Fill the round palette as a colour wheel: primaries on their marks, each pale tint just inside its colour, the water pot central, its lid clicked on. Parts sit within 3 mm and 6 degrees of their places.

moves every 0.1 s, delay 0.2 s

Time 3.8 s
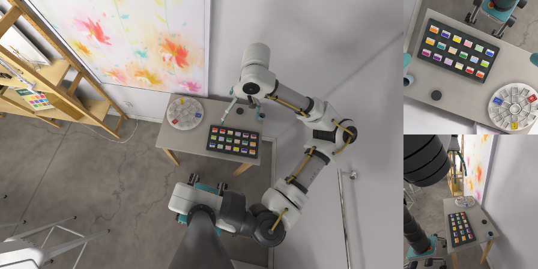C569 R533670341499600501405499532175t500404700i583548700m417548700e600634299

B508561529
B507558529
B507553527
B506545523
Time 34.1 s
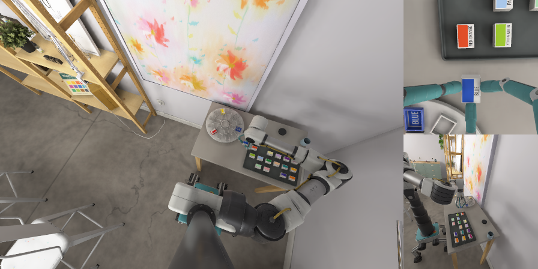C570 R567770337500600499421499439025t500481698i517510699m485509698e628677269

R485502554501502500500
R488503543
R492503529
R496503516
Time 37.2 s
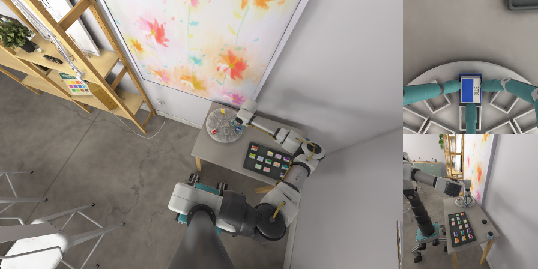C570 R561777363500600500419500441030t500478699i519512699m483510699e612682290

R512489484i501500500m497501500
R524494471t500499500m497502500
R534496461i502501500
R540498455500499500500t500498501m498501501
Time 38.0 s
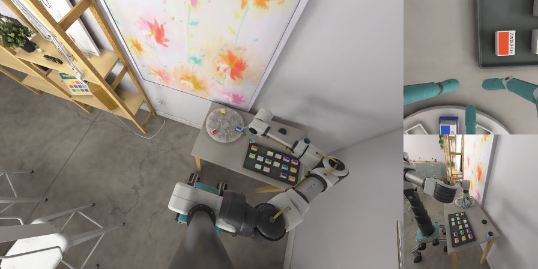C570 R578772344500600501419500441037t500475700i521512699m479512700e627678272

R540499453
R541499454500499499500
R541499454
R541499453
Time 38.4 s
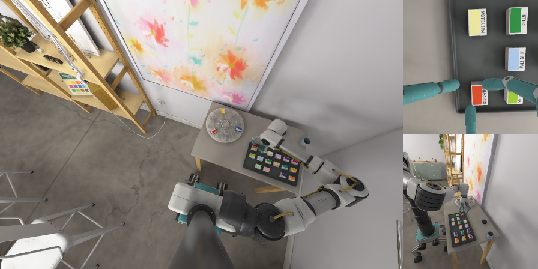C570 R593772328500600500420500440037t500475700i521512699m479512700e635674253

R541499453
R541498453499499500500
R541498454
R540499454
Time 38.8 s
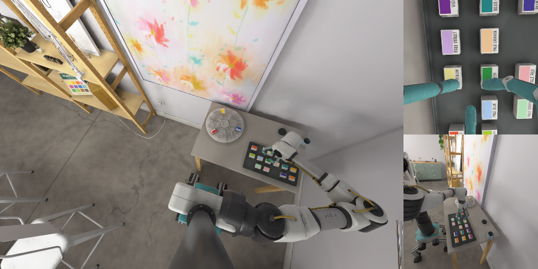C570 R609772311500600501420501439037t500475700i521512699m479512700e639670232

R540499454
R541500454500499500500
R540500454
R537502457
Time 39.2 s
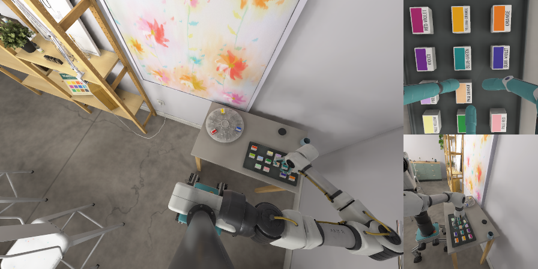C570 R624772294500600500421500439037t500475700i521512699m479512700e639664213

R532503463
R523505473
R515505482
R506503491
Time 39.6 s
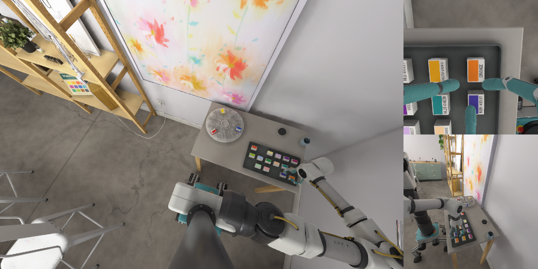C570 R637774280500600500421500438037t500475700i521512699m479512700e636658199

hold
hold
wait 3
R498498501
hold
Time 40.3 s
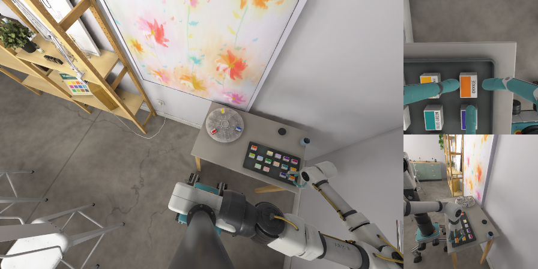C570 R640775276500600500421500438037t500475700i521512699m479512700e635657196

hold
hold
R501502500500499500500
R502506500500498500500
R501509500
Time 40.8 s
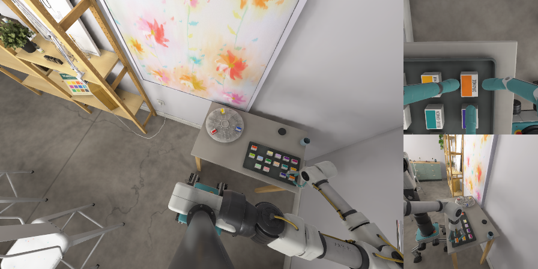C570 R640775277500600500421500438037t500475700i521512699m479512700e635657196

R500509500
R499507500
R499505500
hold
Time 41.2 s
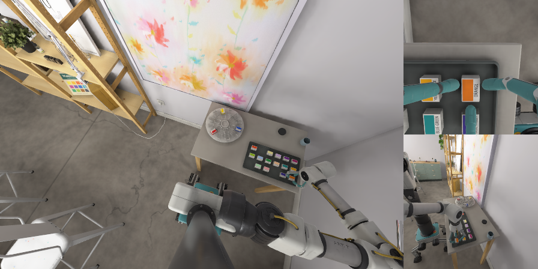C570 R640778277500600500423500437037t500475700i521512699m479512700e635658198

hold
hold
Rt500505500i496498500m505497500
hold
Rt500505500i496498500m505497500
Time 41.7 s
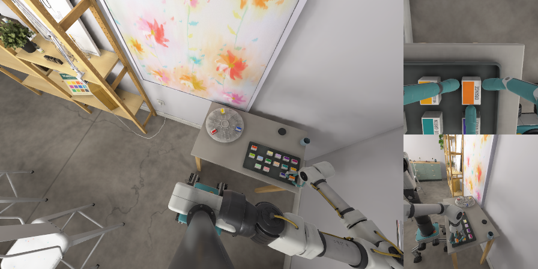C570 R641780277500600500423500437037t500475700i521512699m479512700e635659199

Rt500501500i499499500m502499500
Rt500505498i494496498m507496497
R499499499t500509497i489493496m512493495
R499495499t500510496i487492495m513493495
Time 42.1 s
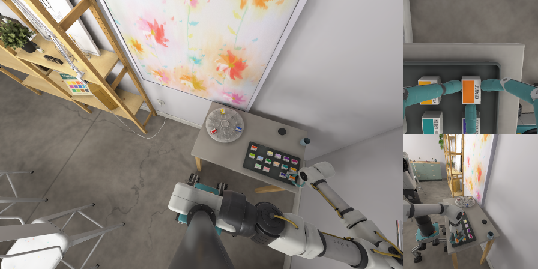C570 R641780277500600500423500437029t500480700i519511700m482510700e635658199

R499487499t500509497
R496480502500502500500
R491477506500507499500t500509498i487492496m512493496
R483479513500513500500
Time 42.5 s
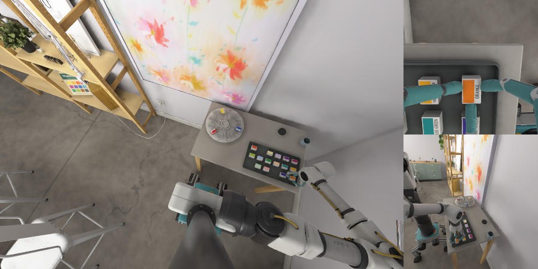C570 R641778277500600500423500437026t500481698i518511699m484509699e635658198

R475484519500519500500
R469489525500521500500
R467493527500523500500
R466495527500523500500i486492495
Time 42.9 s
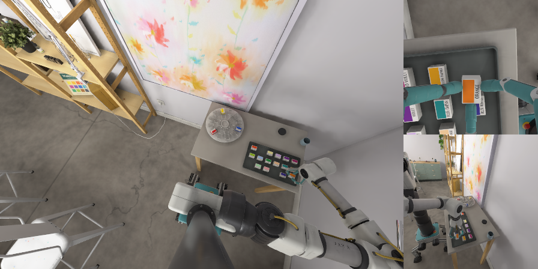C570 R636771281500600500414500448026t500481699i518511699m484509699e635658198

R466497527500523500500t500510497
R466498526500523500500
R466498527500523500500e505509531
R466498527500523500500
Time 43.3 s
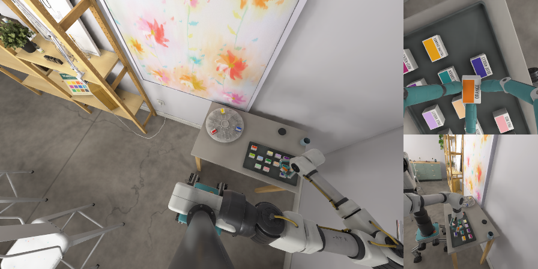C570 R624770291500600500403500475026t500481699i518511699m484509699e638662207

R467498528500523500500
R467499527500523500500
R467499527500523500500
R466498526501523500500
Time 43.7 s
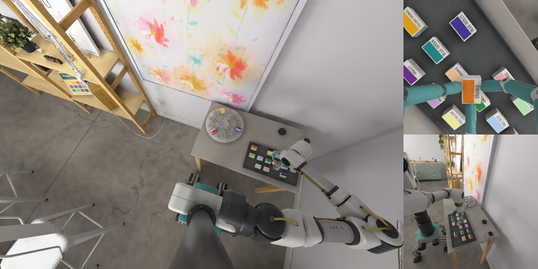C570 R612769301500600500400500504025t500482699i518511699m484509699e639665219

R466498527501523500500
R466499527500523500500i487490495
R467499527500523500500e494509538
R466499527500523500500
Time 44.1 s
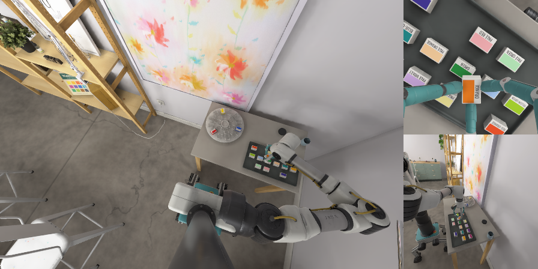C570 R601769311500600500405500532025t500482699i518511699m484509699e639670232

R467498527501523500500
R466499526500523500500
R467499526500523500500
R466499527500523500500
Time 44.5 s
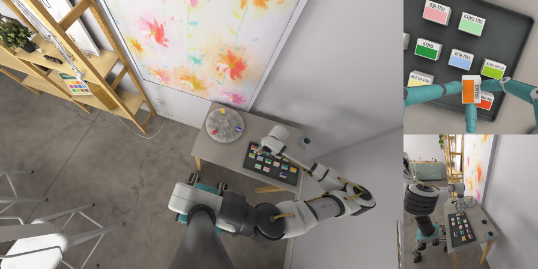C570 R589769321500600500419500558025t500481699i518510699m485509699e637673246

R467498527501523500500
R466498527501523500500
R467499526501523500500e483508533
R466499526500523500500
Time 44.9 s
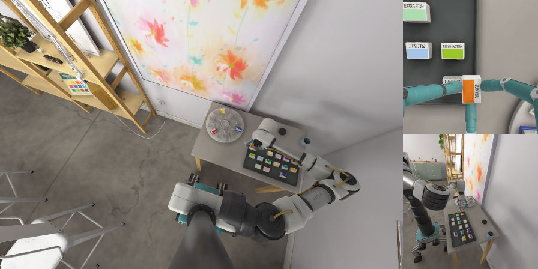C570 R577769331500600500439500579025t500481699i518510699m485509699e632678260

R467498527500523500500
R467498527501523500500
R467499527501523500500
R466499527501523500500
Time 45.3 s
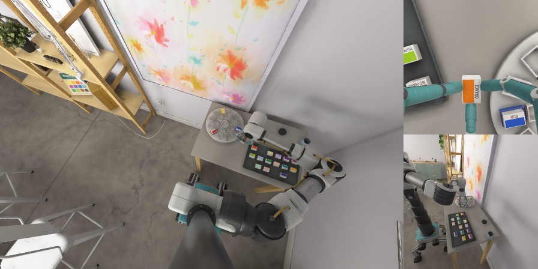C570 R566769341500600500464500593025t500481699i518510699m485509699e625681273

R466499527500523500500i485491495m512494496
R466499527500523500500
R467499526501523500500e472506528
R467499526501523500500
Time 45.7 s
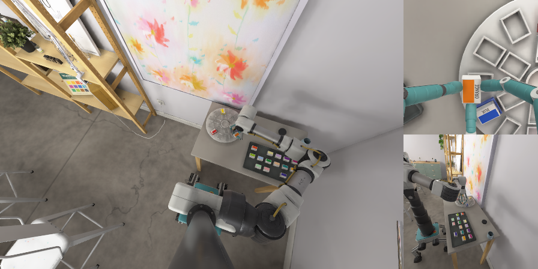C570 R554769351500600500493500600025t500481699i518510699m485509699e616686284

R467498527501523500500
R467499527501523500500
R466499527501523500500
R466499526501523500500
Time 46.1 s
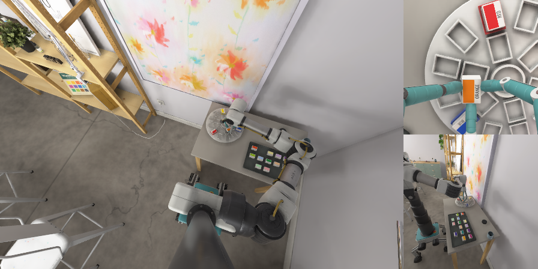C570 R543769361500600500522500597025t500481699i518510699m485510699e605688294

R467499526500523500500
R467500527500523500500e462503521
R467501527501523500500e461501521
R468501526501522500500
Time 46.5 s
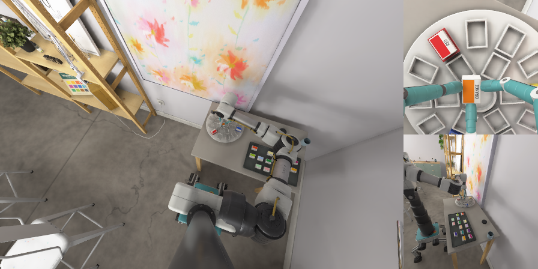C570 R531769371500600500550500587025t500481699i518510699m485510699e592691303

R471502523501522500500
R476503518501519500500
R483504512501514500500
R491503506501509500500
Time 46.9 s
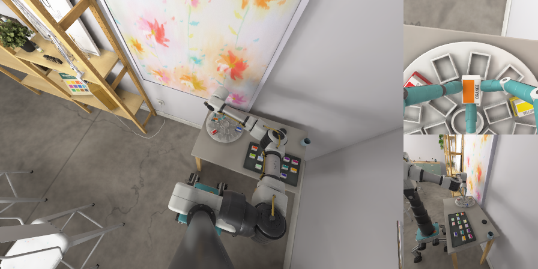C570 R520770381500600500572500569025t500481699i518510699m485510699e578691309

R496501502t501509497i485490494m511494496
hold
hold
hold
